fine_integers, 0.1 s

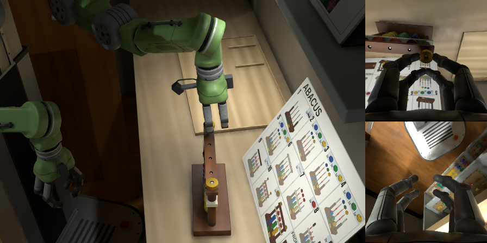R 168 -186 42, 0 0 -100, 46 89 0, 30, tips 18 -23 146, 18 23 147, -18 23 147, -18 -23 147. L 517 11 192, 9 3 -99, -34 94 0, 21, tips 18 18 146, 18 -19 146, -18 -6 146, -18 5 146. Base. Camera 721 -854 982, -24 71 -66, 96 29 -4
16811,-18562,4218,7372,30534,4,2960,1842,-2286,14635,1842,2275,14667,-1842,2275,14667,-1842,-2277,14670,51689,1112,19204,-5220,29973,249,2136,1830,1841,14647,1842,-1894,14614,-1842,-585,14565,-1842,501,14571,0,0,0

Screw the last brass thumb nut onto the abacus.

16805,-18571,4218,7372,30535,5,3007,1843,-2344,14669,1842,2339,14692,-1842,2339,14692,-1842,-2338,14694,51686,1233,19151,-5217,29976,239,640,1830,641,14147,1842,-310,14084,-1842,896,13861,-1842,-982,13855,-3,0,0
